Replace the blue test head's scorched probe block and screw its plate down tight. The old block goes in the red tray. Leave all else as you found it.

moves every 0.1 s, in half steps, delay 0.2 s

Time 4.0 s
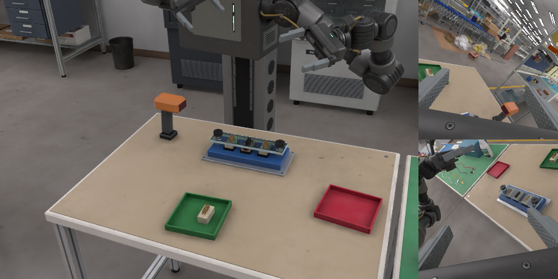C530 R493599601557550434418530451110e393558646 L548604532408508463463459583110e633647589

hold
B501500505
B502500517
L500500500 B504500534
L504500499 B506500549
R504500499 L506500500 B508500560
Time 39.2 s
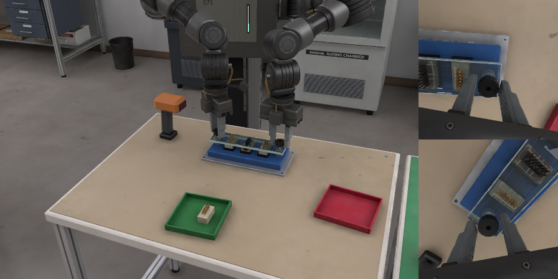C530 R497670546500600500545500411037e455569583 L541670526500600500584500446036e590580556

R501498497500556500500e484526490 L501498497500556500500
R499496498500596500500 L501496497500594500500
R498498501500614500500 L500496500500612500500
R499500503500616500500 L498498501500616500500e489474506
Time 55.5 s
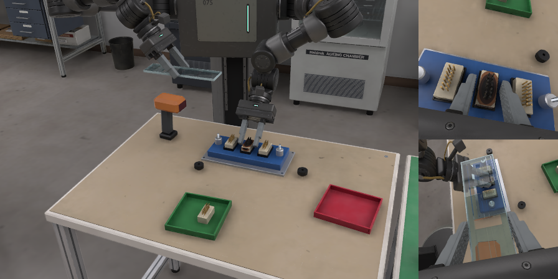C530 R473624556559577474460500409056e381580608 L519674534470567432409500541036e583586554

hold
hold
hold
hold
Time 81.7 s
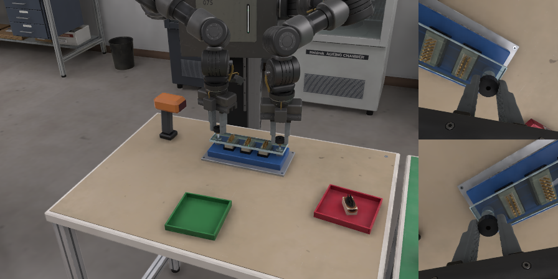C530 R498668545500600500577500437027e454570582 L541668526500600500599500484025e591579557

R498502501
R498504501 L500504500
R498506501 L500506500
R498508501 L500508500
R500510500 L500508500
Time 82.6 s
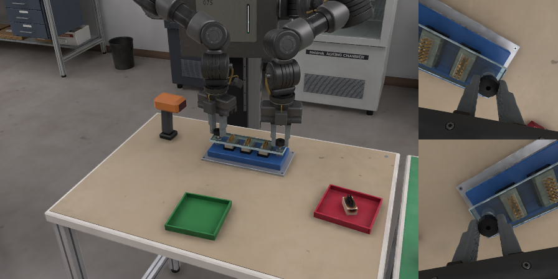C530 R497670545500600500577500437027e454572581 L541670526500600500599500483025e591581556

R498502501500546500500 L500502500500546500500e494486502
R498502501500592500500 L500502500500592500500
R498502501500614500500 L500502500500612500500
R498502501500616500500 L500502500500614500500e491478505
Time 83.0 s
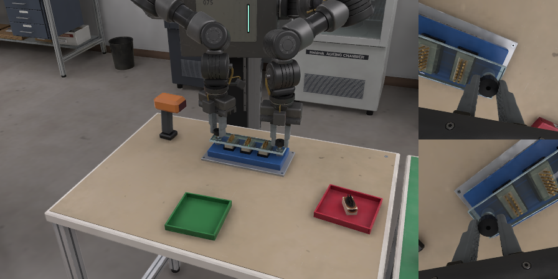C530 R497670545500600500554500416027e453574581 L541670526500600500588500453025e590579556

R498502501500616500500 L500502500500616500500
R498502501500618500500 L500502500500616500500
R498502501500618500500e488520495 L500502500500614500500
R498502501500618500500e493510498 L500502500500616500500e496494501
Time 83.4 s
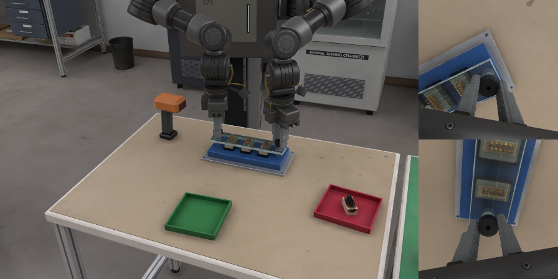C530 R497670545500600500475500403027e450580579 L541670526500600500526500403025e588574557

R498502501500616500500e497502499 L500502500500616500500e504506499
R498502501500618500500e498498501 L500502500500616500500
R501502502500616500500e497502499 L502502499500614500500e504504501
R501502502500618500500e498500501 L502502499500616500500
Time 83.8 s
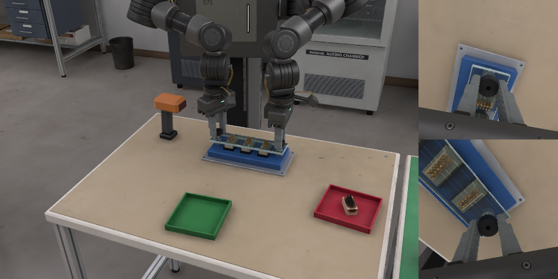C530 R497670545500600500412500453027e450581579 L541670526500600500446500416025e587573558

R500502500500618500500e497502499 L502502499500616500500e506506500
R500502500500618500500e498498501 L502502499500616500500
R500502500500618500500e498500501 L500502500500616500500e504506499
R500502500500618500500e497506499 L500502500500618500500
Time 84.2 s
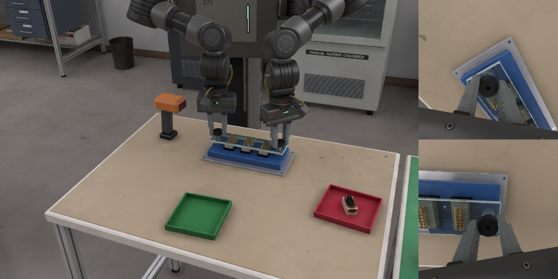C530 R497670545500600500406500534027e450581579 L541670526500600500401500483025e587573558

R500502500500616500500e498500501 L500502500501618502500e502502499
R500502500500616500500e500500500 L500502500500616500500
R500502500500616500500e500500500 L500502500500614500500e504506499
R500502500500616500500e500500500 L500502500500616500500
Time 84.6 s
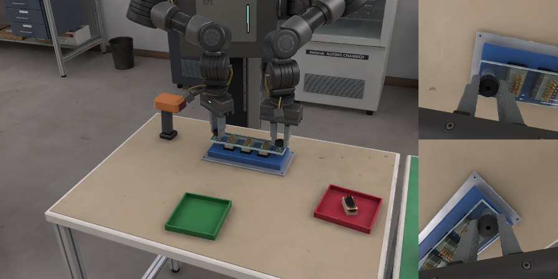C530 R497670545500600500463500593027e450581579 L541670526500600500421500562025e587573558

R500502500500614500500e500502500 L500502500500616500500e501506497
R500502500500616500500e500500500 L500502500500616500500
R500502500500616500500e502502499 L500502500500614500500e502506499
R500502500500616500500e500502500 L500502500500614500500
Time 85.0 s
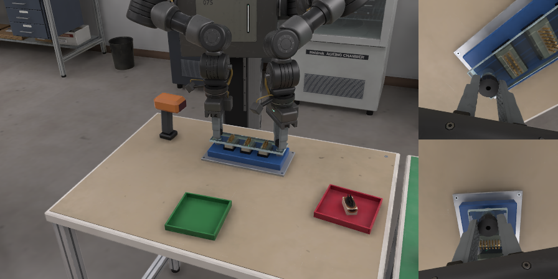C530 R497670545500600500544500590027e450581579 L542670526500600500493500600025e587573558

R500502500500616500500 L500502500500616500500e496496501
R500502500500608500500e497506499 L500502500500610500500
R500502500500568500500 L500502500502570499500
R500502500500526500500
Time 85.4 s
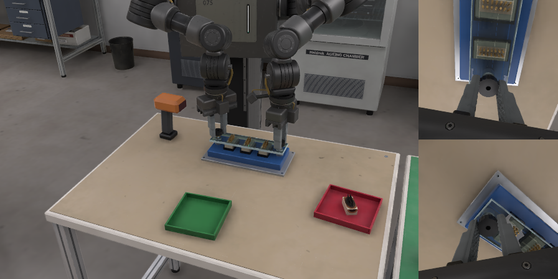C530 R497670545500600500595500530027e449582579 L541670526500600500568500573025e587572558

Re503494501 L500502500500504500500
hold
hold
hold
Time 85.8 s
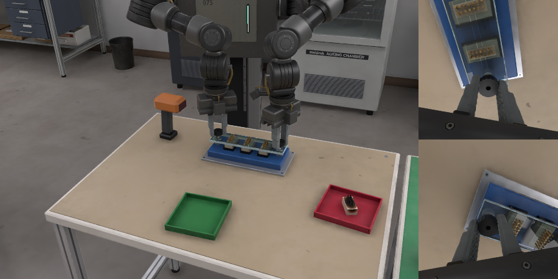C530 R497670545500600500598500518027e450581579 L541670526500600500576500565025e586571558

L500500500500500500500
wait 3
R500502500500500500510 L500500500500500500511
hold
hold
R500500500
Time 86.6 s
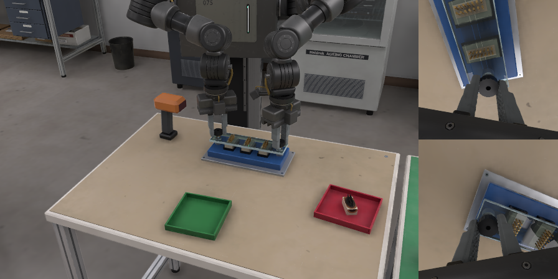C530 R497671545500600500598500518036e450581579 L541670526500600500576500564035e586571558

R500500500500482500500 L500500500500482500500
R500500500500440500500 L500500500500438500500
R500498500500402500500 L500502500500402500500
R500500500500386500500e511472507 L500502500500388500500
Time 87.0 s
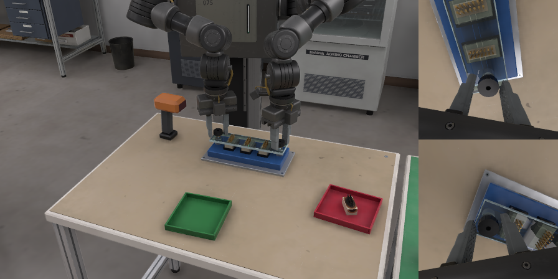C530 R497671545500600500596500527037e450580579 L541670525500600500570500572036e587572558

R500500500500384500500 L500500500500384500500
R501498502500384500500 L499500503500382500500
R501498502500384500500e514468510 L498500501500384500500
R498500501500386500500 L500500500500386500500
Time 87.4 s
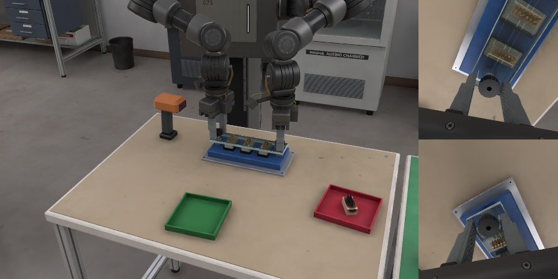C530 R497671545500600500547500588037e452575580 L541671525500600500496500600036e589577557

R498500501500384500500e508484506 L500498500500384500500
R500500500500384500500e498498501 L501500502500384500500e502506499
R500500500500384500500e496502499 L500500500500384500500e498498501
R500500500499384498500e498500501 L498500501500384500500e496494501
